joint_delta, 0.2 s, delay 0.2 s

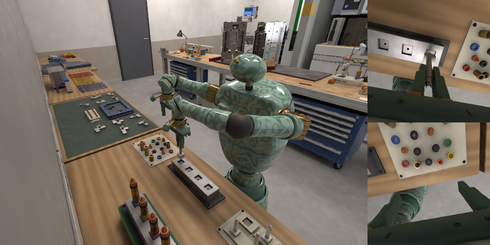R joints 117 75 -85 129 153 -129 102, 371 -321 184, 0 0 -100, 1 -100 0, 110. L joints 116 -4 -95 81 140 -106 117, 448 -88 152, 0 1 -100, 1 -100 -1, 13. Torso joints 263. Base. Camera 865 565 700, -49 -73 -48, -82 57 -2

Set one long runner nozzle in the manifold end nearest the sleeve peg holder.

R500500500501500500501500 L465495484510452532498487
